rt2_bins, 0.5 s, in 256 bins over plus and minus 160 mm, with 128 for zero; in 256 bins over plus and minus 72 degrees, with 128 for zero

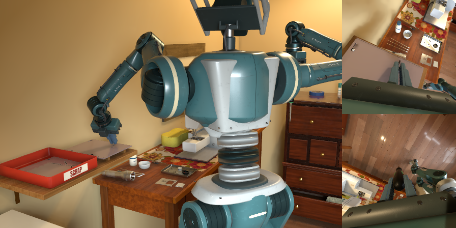R 213 -450 1205, 0 0 -100, -97 24 0, 25. L 510 239 969, 42 -39 -82, -68 -73 0, 6. Base. Camera -865 632 1382, 88 -42 -21, -44 -90 -2

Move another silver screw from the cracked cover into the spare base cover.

0 128 128 128 128 128 128 254 128 129 126 128 128 128 255 128 128 128
